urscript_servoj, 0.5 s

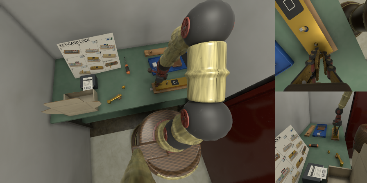R joints 7 7 45 111 1 18 110, 427 -47 74, 0 0 -100, -89 46 0, 8. Torso joints 322. Base. Camera 35 181 939, 38 -7 -92, -17 -99 0
servoj([0.1234, 0.1151, 0.7778, 1.9339, 0.0130, 0.3063, 1.9123])
rq_move(240)
set_torso([0.322])
set_base([0.000, 0.000, 0.0000])

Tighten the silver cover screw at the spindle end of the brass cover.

servoj([0.1295, 0.1264, 0.7712, 1.9252, 0.0089, 0.3148, 2.7262])
rq_move(254)
set_base([0.000, 0.000, 0.0002])
